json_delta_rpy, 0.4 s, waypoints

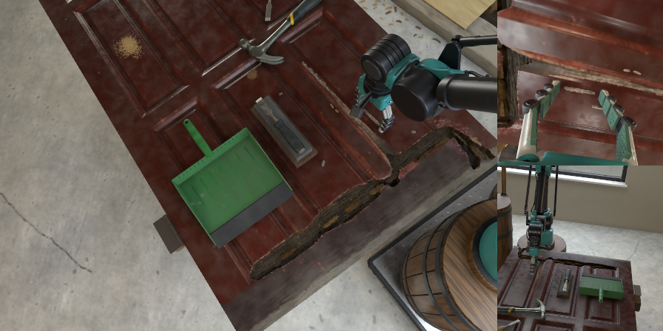R 252 -505 834, 0 0 -100, 1 -100 0, 78. Camera 630 -207 1793, -4 -37 -93, -81 55 -19

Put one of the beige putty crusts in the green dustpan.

{"arm": {"position": {"x": 0.2, "y": 0.6, "z": -3.7}, "grip": 0.47}}
